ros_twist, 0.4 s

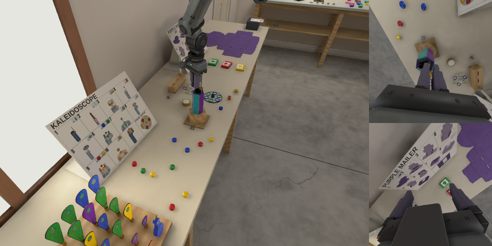R 478 -204 371, 16 -9 -98, -56 -83 -1, 94. L 263 404 214, 0 0 -100, 87 -49 0, 12. Base. Camera -36 1244 778, 29 -68 -67, -92 -38 -1

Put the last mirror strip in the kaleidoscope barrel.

right_twist: {linear: {x: 0.000, y: 0.000, z: 0.000}, angular: {x: 0.00, y: 0.00, z: 0.00}}
right_gripper: {position: 0.094}
left_twist: {linear: {x: 0.144, y: -0.120, z: 0.028}, angular: {x: 0.00, y: 0.00, z: 0.24}}
left_gripper: {position: 0.022}
cmd_vel: {linear: {x: 0.000, y: 0.000}, angular: {z: 0.000}}
